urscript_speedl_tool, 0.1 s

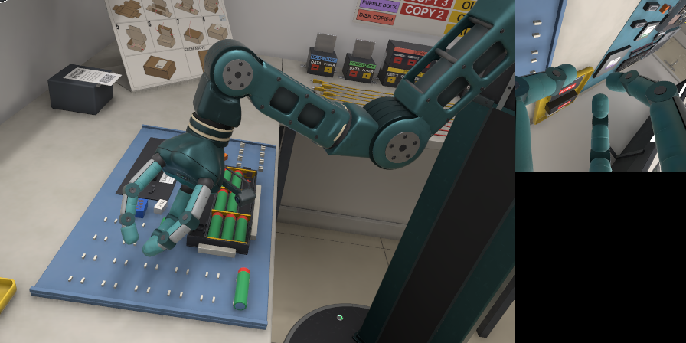R -88 363 380, -38 56 -74, -8 -81 -58, 28, tips 0 -36 152, 14 8 153, -14 8 153. Base. Camera 1296, 8 54 84, 99 -14 0

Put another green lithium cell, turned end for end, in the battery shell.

speedl(in_tool([-0.108, 0.008, 0.013, -0.05, -0.54, 1.12]), a=5)
rq_move(206)
set_thumb([0.000, 0.000, 0.000])
set_index([0.000, 0.000, 0.000])
set_middle([0.000, 0.000, 0.000])
set_base([0.000, 0.000, 0.00])
